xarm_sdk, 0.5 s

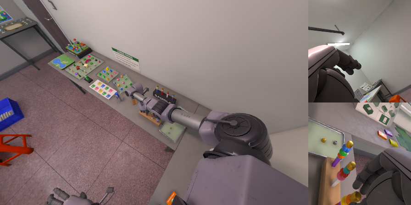R 472 -346 165, 0 0 -100, -87 50 0, 21, tips 15 29 124, 22 65 126, 5 65 125, -11 40 66, -27 38 59. L 443 257 384, 75 26 -61, -59 -17 -79, 96, tips 15 12 123, 26 -105 124, 5 -106 125, -16 -106 122, -40 -102 103. Base. Camera 197 -56 983, 28 -42 -87, -83 -55 0
right.set_servo_cartesian([472.4, -346.4, 165.0, -179.9, 0.4, -120.0])
right.set_gripper_position(190)
right.move_thumb(14.7, 28.5, 124.4)
right.move_index(22.1, 65.3, 125.7)
right.move_middle(5.0, 64.6, 124.9)
right.move_ring(-11.3, 40.2, 66.1)
right.move_little(-27.1, 38.0, 59.3)
left.set_servo_cartesian([443.0, 257.4, 383.5, -127.5, 1.7, -72.0])
left.set_gripper_position(850)
left.move_thumb(15.0, 12.0, 123.1)
left.move_index(25.9, -105.4, 124.4)
left.move_middle(5.0, -106.2, 125.3)
left.move_ring(-16.1, -106.3, 121.7)
left.move_little(-39.7, -102.0, 103.2)
base.move(0.0, 0.0, 0.0)

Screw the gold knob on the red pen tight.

right.set_servo_cartesian([472.4, -346.5, 165.1, -179.9, 0.3, -120.1])
right.set_gripper_position(47)
right.move_thumb(15.2, 35.1, 124.5)
right.move_index(21.1, 56.5, 125.2)
right.move_middle(5.0, 57.1, 125.5)
right.move_ring(-11.4, 40.2, 66.2)
right.move_little(-27.2, 38.0, 59.4)
left.set_servo_cartesian([443.1, 257.4, 383.8, -127.5, 1.7, -72.0])
base.move(0.1, 0.0, 0.0)
